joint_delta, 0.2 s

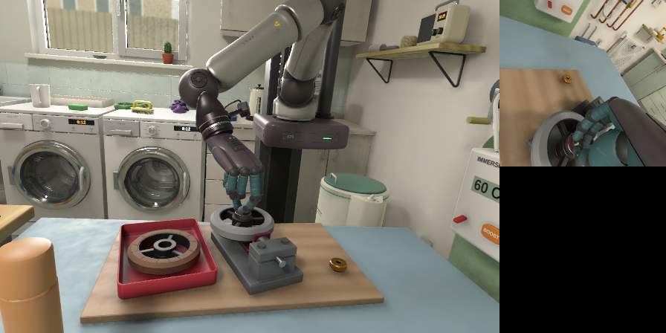R joints 11 56 -43 88 -98 -72 55, 535 -229 93, 1 1 -100, 77 64 1, 2, tips 14 38 124, 23 55 124, 6 55 124, -10 41 59, -21 40 53. Torso joints 632. Camera 1079 -318 330, -95 17 -28, 16 99 7

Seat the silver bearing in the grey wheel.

R493484491502486494515498t502507498i500499500m500498500r500501498l500501499
